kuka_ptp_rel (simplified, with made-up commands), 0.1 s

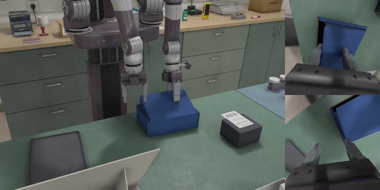R joints -18 39 30 89 4 21 33, 438 -58 162, 1 3 -100, 33 94 4, 71. L joints -8 34 46 98 2 -12 -89, 407 143 112, 24 -2 -97, 97 -8 24, 57. Torso joints 830. Base. Camera 1343 -424 689, -81 36 -46, 40 92 1

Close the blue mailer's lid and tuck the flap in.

R: PTP_REL {A1 0.20, A2 0.25, A3 -0.15, A4 -0.17, A5 -1.21, A6 0.33, A7 0.90}
L: PTP_REL {A1 -0.19, A2 1.56, A3 -2.28, A4 -0.57, A5 4.46, A6 4.15, A7 -4.34}
L: GRIP(76.3)
